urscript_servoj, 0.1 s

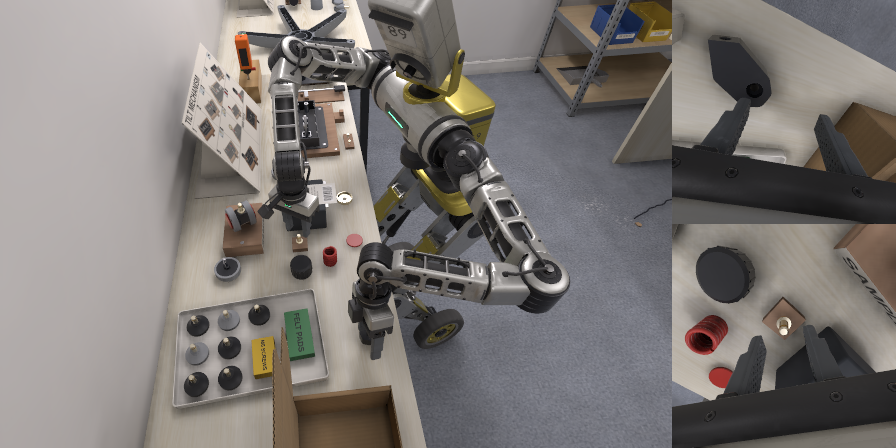R joints 116 -6 -118 79 -57 68 -147, 417 81 71, 0 0 -100, 63 -78 0, 40. L joints 60 83 -58 118 74 -94 26, 377 416 55, 12 21 -97, 10 97 22, 68. Torso joints 283. Base. Camera 575 766 893, -23 -61 -76, -92 38 -3
servoj([2.0221, -0.1080, -2.0534, 1.3838, -0.9883, 1.1913, -2.5596]) # right
rq_move(162) # right
servoj([1.0501, 1.4499, -1.0127, 2.0587, 1.2912, -1.6466, 0.4596]) # left
rq_move(98) # left
set_torso([0.283])
set_base([0.000, 0.000, 0.0000])

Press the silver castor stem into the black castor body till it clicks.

servoj([1.0266, 1.4527, -0.9978, 2.1126, 1.2415, -1.6527, 0.9220]) # left
set_base([0.000, 0.000, -0.0001])
